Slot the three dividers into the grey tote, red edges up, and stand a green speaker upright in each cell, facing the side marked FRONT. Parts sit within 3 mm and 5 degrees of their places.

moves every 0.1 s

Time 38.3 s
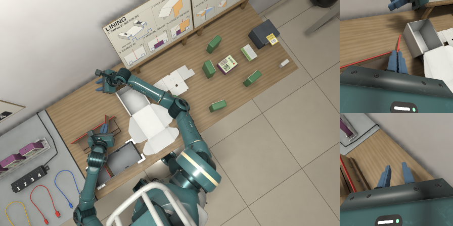C582 R405786330425566497496500600029e510762294 L419777278497568574600500504002e400772173

hold
hold
B498498503
B493494513
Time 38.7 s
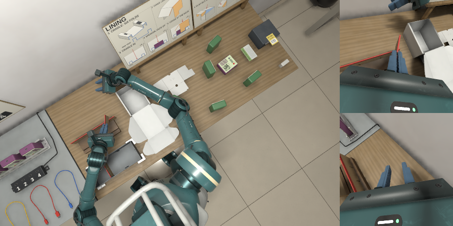C582 R405787330425566496495500600029e510762294 L419777278497568573600500504002e401772173

B485487528
L501499499 B477480543
B470474555
B466470564
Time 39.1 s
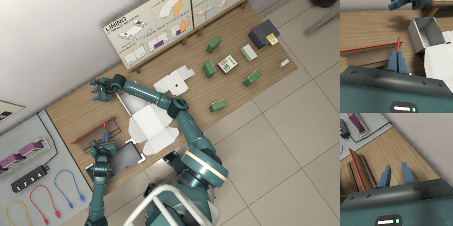C582 R399786315426566486482500598029e509762295 L421777266487568572598500518002e414772162

B463467571
B462465574
B462464574
B464466570
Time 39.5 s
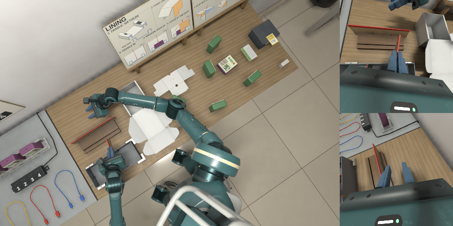C582 R395786291431566470461500592029e506762295 L427777247471568568592500539002e442772144

B468470563
B472475554
B478481542
B485487529
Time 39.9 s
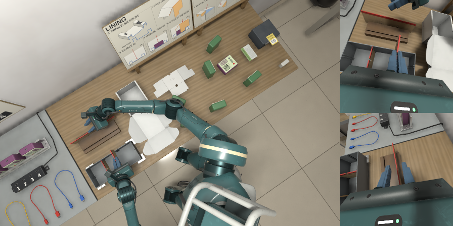C582 R395786276436566461448500586029e504762294 L433777237462568563586500551002e466772136

B493494515
hold
hold
hold
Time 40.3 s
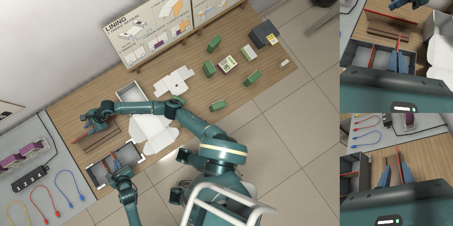C582 R394786272437566460446500584029e503762294 L433777235460568562584500554002e469772135

hold
hold
hold
L501510501
L503518502
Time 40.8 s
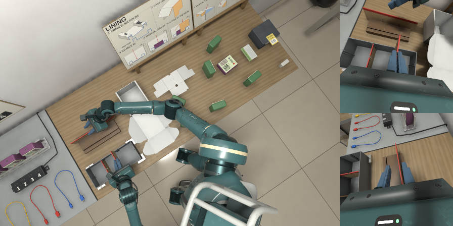C582 R395786273437566459446500584029e503762294 L433780235461568562584500554002e470773134

L503520501
L501515500501500500500
L500512500
L500511500
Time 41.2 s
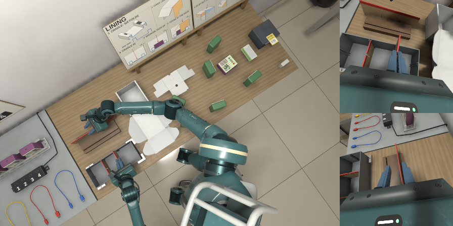C582 R395786272437566459446500584029e503762294 L434785235460567563584500554002e473776133

L500514500
L500516500
L500520500
L500523500
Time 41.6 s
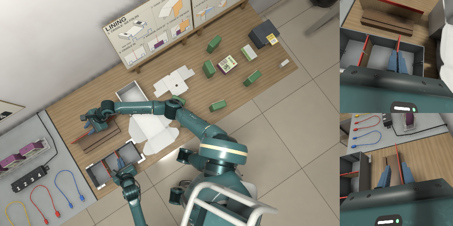C582 R395786273437566459446500584029e503762294 L434792235461567562584500554002e475778132

L500522500
L500521500
L501517500
L500511500
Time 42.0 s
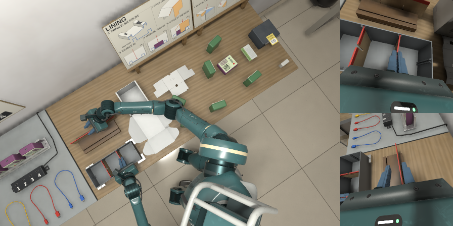C582 R395786272437566459446500584029e503762294 L434801235460567563584500554002e478780131

L500505500
hold
hold
L500500500
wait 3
L500500500500500500512
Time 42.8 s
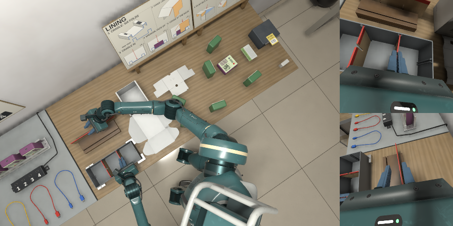C582 R395786272437566459446500584029e503762294 L434802235460567563584500554002e478780131

hold
hold
hold
hold
hold
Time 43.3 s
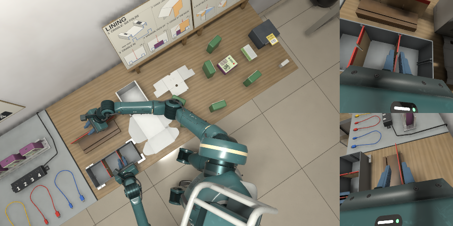C582 R395786272437566459446500584029e503762294 L434802235460567563584500554014e478780131

L500495500
L500488500
L500481500
L498476499500501500540
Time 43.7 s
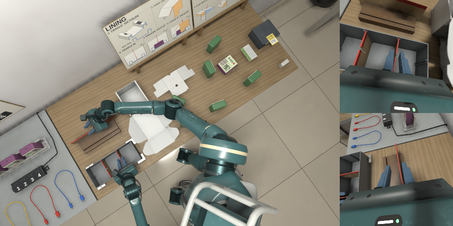C582 R395786273437566459446500584029e503762294 L434796235461567563584500553014e477779131

L490470490499503500540
L482467481498506499540
L481472480498507499536
L485480484499505499500
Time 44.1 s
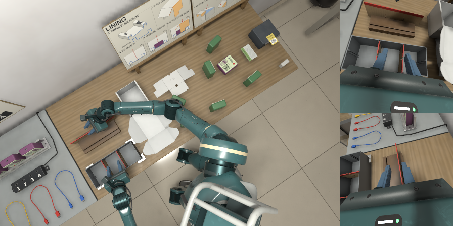C582 R395786272437566459446500584029e503762294 L427783228466569564589500547050e470772127

L492490491
L497497497500501500500
hold
hold
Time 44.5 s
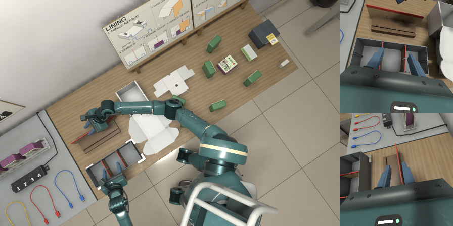C582 R395786273437566459446500584029e503762294 L426782227467569564589500545063e468770125

R497511500
R494522500500501500500
R493531499
R494532499
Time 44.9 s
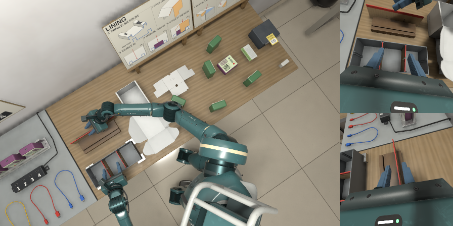C582 R392796272437566460447500585029e502763292 L426782227467569564589500545063e468770125

R495527498 L500500500
R497519499
R498510500
R500504500
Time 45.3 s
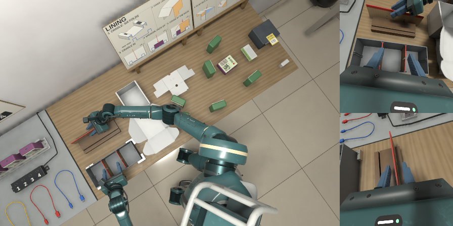C582 R391803272437566460447500585029e501764288 L426782227467569564589500545063e468770125

hold
R500500500500500500471
hold
R500499500
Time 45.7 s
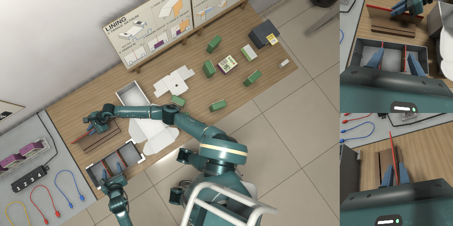C582 R391803272437566460447500585012e501764288 L426782227467569564589500545063e468770125

hold
hold
hold
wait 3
Re500494507
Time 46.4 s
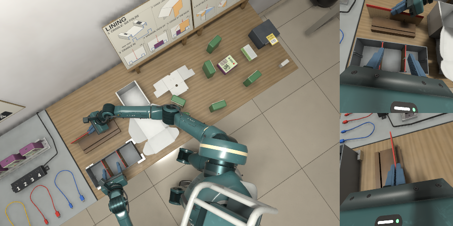C582 R391803272437566460447500585002e501765288 L426782227467569564589500545063e468770125

Re500490511
Re500489512
Re499488511
R500501500e499489509
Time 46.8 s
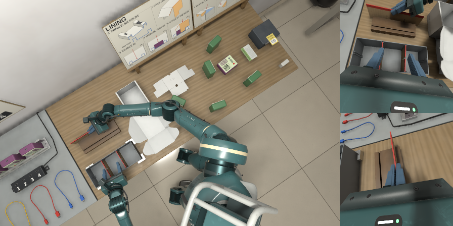C582 R391803272436566460447500585002e501760293 L426782227467569564589500545063e468770125

Re499493505
hold
hold
R501494500 L493493493499502500500
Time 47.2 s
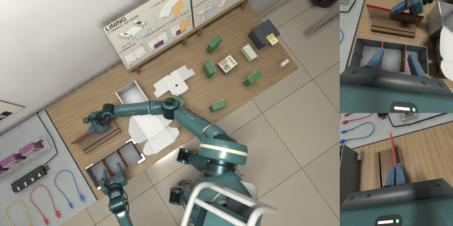C582 R391803272436566460447500585002e501758294 L426782227467569564589500545063e468770125

R501485499 L485485485499505499500
R500474499 L478477477499507499500
R501467498 L474473472498508499500
R505460491 L472470469498509499500
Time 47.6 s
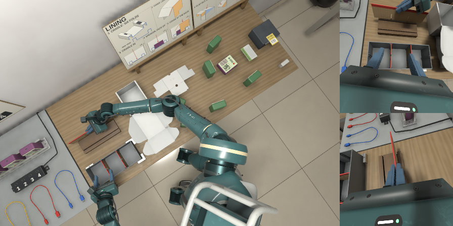C582 R391795272436566460447500585002e501755298 L419775220473570565592500538063e464762120

R508459481 L473472471498509499500
R505465468 L479478478498507499500
R502476458 L485484485499504499500
R509487453500500499500 L492492492499502500500
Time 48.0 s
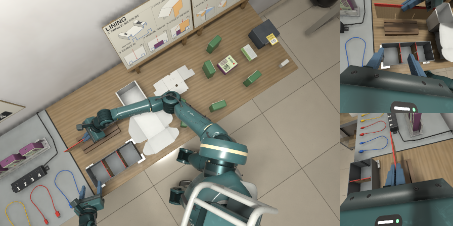C582 R393779259436566460447500585002e501751300 L409763208482573566596500527063e460754117

R521496453
R533500458
R540502463
R540505465500499500500
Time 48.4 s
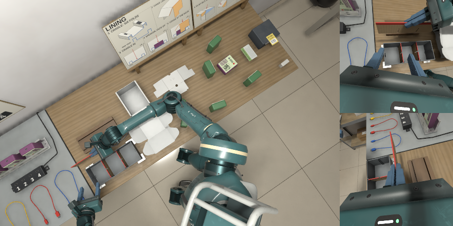C582 R406777241436566461447500585002e504753301 L408763207482573566596500526063e459753117

R539509464
R531511468
R521512475
R511508486
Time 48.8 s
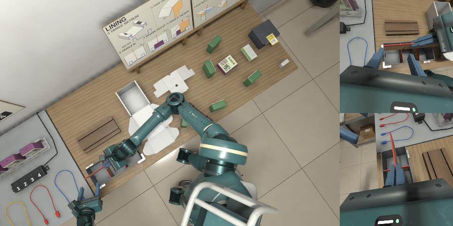C582 R418781229436566460447500585002e507759300 L408763207482573566596500527063e460753117

hold
R500500500
hold
R499501500
R498506499500501501500
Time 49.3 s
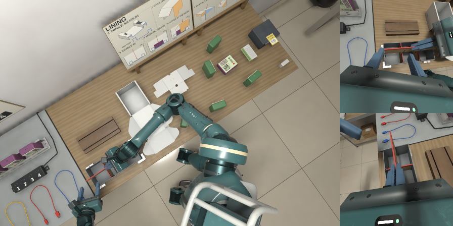C582 R420783226437566460446500584002e507760300 L408763207482573566596500527063e460753117

R497512499
R498513500
R499511500
R500513500501500500500
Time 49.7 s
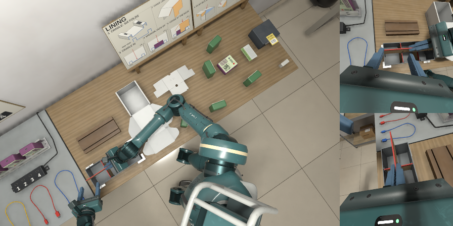C582 R419786226435565460447499585002e508762299 L408763207482573566596500527063e460753117

R500518500
R499525500
R497529499
R495533499
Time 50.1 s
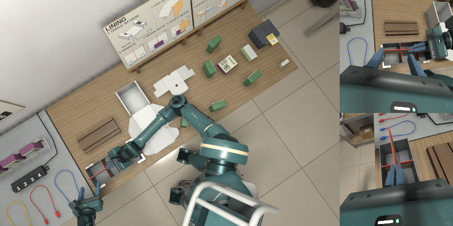C582 R420791227434564460447499585002e510764299 L409762208481573566596501527063e460753117

R495541499
R497540500
R498533501
hold
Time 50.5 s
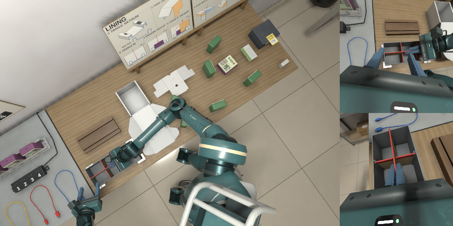C582 R419803226436566461447499585002e511768296 L407763207482573566596500527063e459754117

hold
hold
hold
R500500500
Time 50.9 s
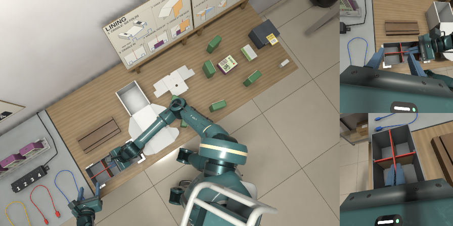C582 R419804226436566461447499585002e511768296 L408763207482573566596500527063e459753117

R500502500
R500505500
hold
R500502501499500500500
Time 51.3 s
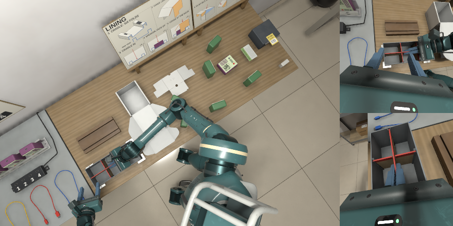C582 R419805226436566461447499585002e512768296 L408763207482573566596500527063e460753117

R500500500500500500500
hold
hold
hold
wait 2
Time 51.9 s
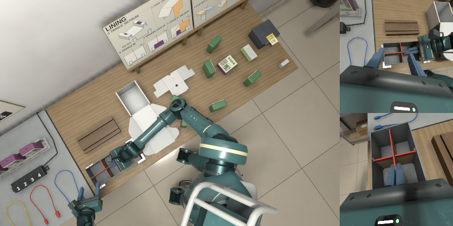C582 R419805226436566461447499585002e512768296 L408763207482573566596500527063e460753117

R500499500499500501512
hold
R500500501
hold
hold
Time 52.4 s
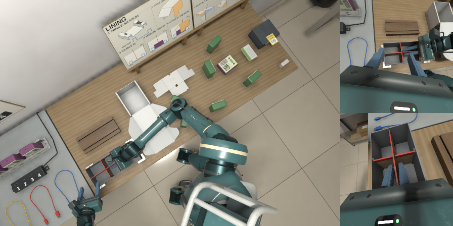C582 R419805226436565460447499585014e512768296 L408763207482573566596500527063e460753117

hold
R500494500
R500486500
R500479500
R501476499500499499540
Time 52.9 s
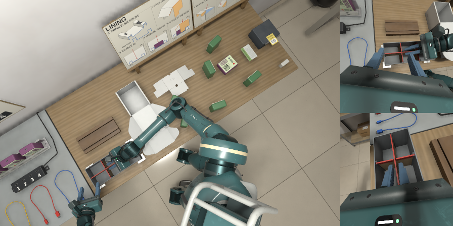C582 R419801226435565460447499585014e511767297 L408763207482573566596500527063e460753117

R504472497501493499540
R508471496501487499540
R510472495501482499538
R511474494501481499500
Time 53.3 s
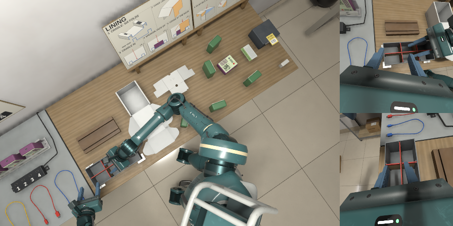C582 R422788225444567451434499575044e508759301 L408763207482573566596500527063e460753117

R511474493501480499500
R512475494501480499500
R512475495501481499500
R512476495501481499500
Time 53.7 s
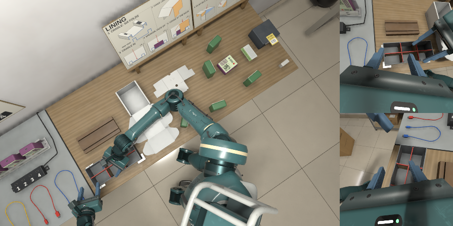C582 R427777222461568439415499553064e505752303 L408763207482573566596500527063e460753117

R512476495501481499500
R512477495501481499500
R514479495501481499500
R516482494501481499500 L500501501
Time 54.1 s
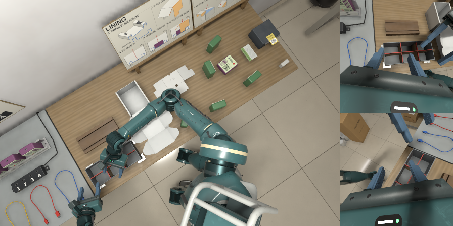C582 R432767220480570431404500527064e501747302 L408763207482573566596500527063e460753117

R520486493502480500500 L498506509
R522491492502481500500 L497513518
R525495491501481500500 L495519528
R527498491501481500500 L494525535
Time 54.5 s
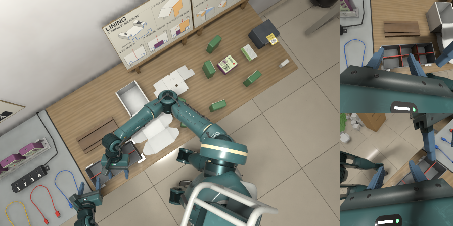C582 R440763217498571430400499503064e497745300 L407766213482573566596500527063e459755123

R528500491502481500500 L493527538
R528501491502481500500 L493527538
R525501492501483500500 L493527538
R519501494501487499500 L493525535
